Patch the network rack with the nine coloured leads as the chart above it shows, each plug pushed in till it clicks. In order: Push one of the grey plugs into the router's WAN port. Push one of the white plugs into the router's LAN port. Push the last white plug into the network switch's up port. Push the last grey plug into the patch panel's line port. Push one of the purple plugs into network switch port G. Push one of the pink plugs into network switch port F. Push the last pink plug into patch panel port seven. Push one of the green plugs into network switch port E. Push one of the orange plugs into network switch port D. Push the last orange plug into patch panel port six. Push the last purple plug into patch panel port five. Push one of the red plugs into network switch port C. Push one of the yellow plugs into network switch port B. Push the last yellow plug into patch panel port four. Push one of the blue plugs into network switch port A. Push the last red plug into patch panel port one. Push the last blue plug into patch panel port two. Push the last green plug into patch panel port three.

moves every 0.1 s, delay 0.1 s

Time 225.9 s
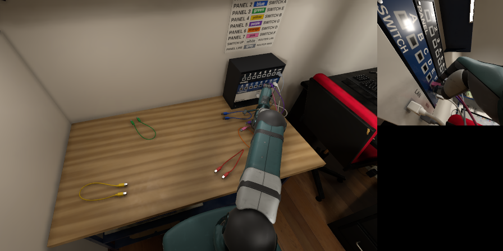C549 R609653457539511591504401510000t514536623i516556626m506545563e567612349 E485549

R499503501
hold
R500503501499500500500
hold
R499500501500500500500
hold
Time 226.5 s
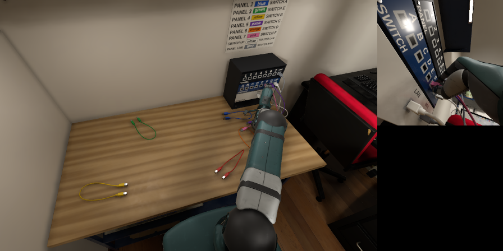C549 R610653456539510591504400509000t515536624i516556626m506545563e567612348 E485549

R499501501
Rt504532484
R500500500
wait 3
Rt502523490i504475488
Rt500507498i501492498
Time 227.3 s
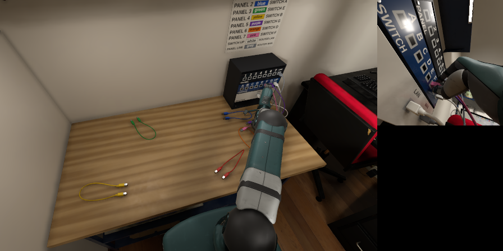C549 R610653456539510591504400509000t515536624i516556626m506545563e567612348 E485549

Rt500499500i499501500
Rt500497500i499503500
Rt500495500i499506499m500500501
Rt500490500i499510499m500500502
Rt500494500i499509499m500499507
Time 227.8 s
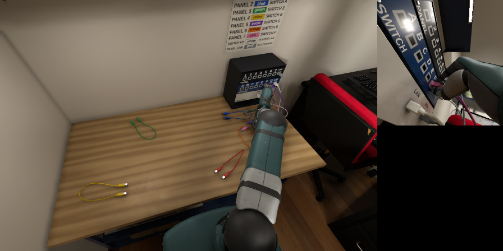C549 R610653456539510591504401509007t515531624i516561626m506545563e567612348 E485549

Ri499505500m500499505
R499500498i500501500m500498505
R494500489499500500500i500499500m500499504
R489498479497500501500
R482491467494500502500
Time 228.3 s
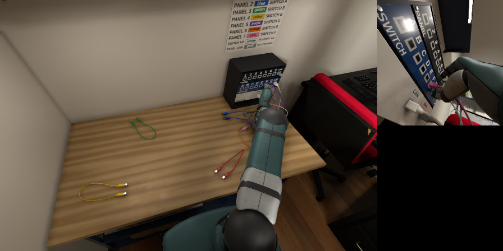C549 R608653452539511591505401510014t515526624i515568625m506542571e567610347 E485549

R477485458491499504500m500500502
R475482454487499505500m500501502
R475484455484500505500
R477493459478500505500
R480505464471500504500m500501501
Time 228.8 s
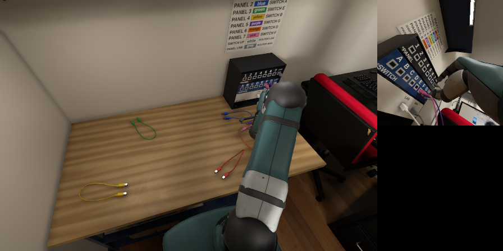C549 R596647429537535586512406533014t515526624i515568625m506543573e563578339 E485549

R485517473468500502500
R490524481467499501500
R492529487467498500500
R493530489467496500500
R494531490467495500500
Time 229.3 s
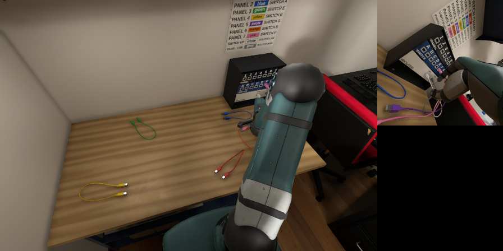C549 R589660416535578552512442580014t515526624i515568625m506544574e556558326 E485549

R495531490468494500500
R495530491471493501500
R495526492475493502500
R496520494480494502500
R498514496486496501500
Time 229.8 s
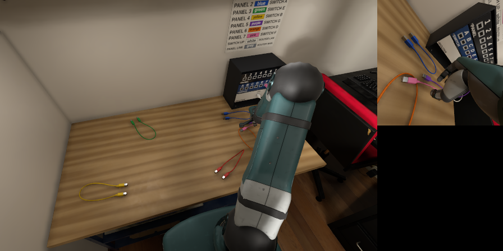C549 R587677409531595509501491600014t515526624i515568625m506544574e555558326 E485549

R499507498493498501500
hold
hold
hold
R496501500501496496500
R491503500502491493500
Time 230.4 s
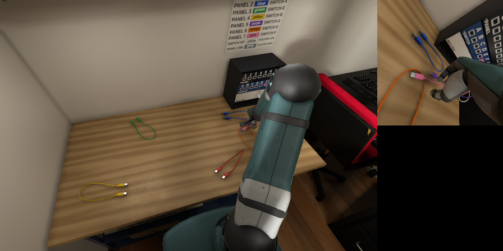C549 R586680408530595501498500600014t515526624i515568625m506544574e555559328 E485549

R487504499502487489500
R484506499503484487500
R483507499503484485500
R484508499503484486500
R487511500503488488500
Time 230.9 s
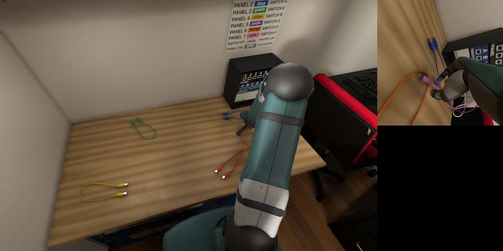C549 R580682408547587514473498596014t515526624i515568625m506544574e552560329 E485549

R491513500502491492500
R494512500501495495500
R497509500501498498500
R499505500
hold
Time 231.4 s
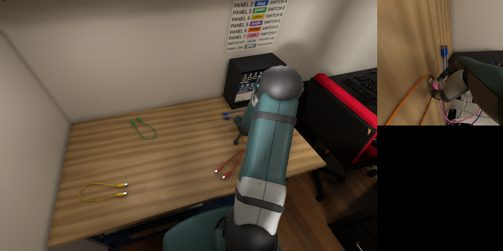C549 R576687409556579525459500591014t515526624i515568625m506544574e551564333 E485549

hold
R501500498t500503500i500496500
hold
R501500498t500503500i500496500
Rt500503500i500496500
